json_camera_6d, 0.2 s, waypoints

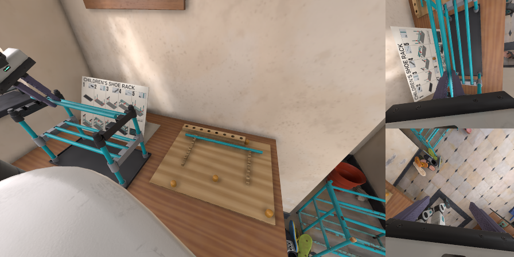R 470 351 60, 0 77 64, 26 62 -74, 128. L -505 -98 548, 13 46 88, -30 86 -40, 13. Base. Head 40 40. Camera 574, 0 -77 -64
{"right": {"position": [0.470, 0.351, 0.060], "rotation": [0.965, -0.168, 0.201, 0.262, 0.622, -0.738], "gripper": 0.128}, "left": {"position": [-0.505, -0.098, 0.548], "rotation": [0.944, 0.213, -0.252, -0.302, 0.864, -0.403], "gripper": 0.013}, "base": [0.000, 0.000, 0.000], "head": [0.699, 0.696]}

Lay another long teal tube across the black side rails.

{"right": {"position": [0.470, 0.351, 0.060], "rotation": [0.965, -0.168, 0.201, 0.262, 0.622, -0.738], "gripper": 0.128}, "left": {"position": [-0.504, -0.090, 0.554], "rotation": [0.944, 0.207, -0.257, -0.299, 0.866, -0.401], "gripper": 0.000}, "base": [0.000, 0.000, 0.000], "head": [0.696, 0.696]}
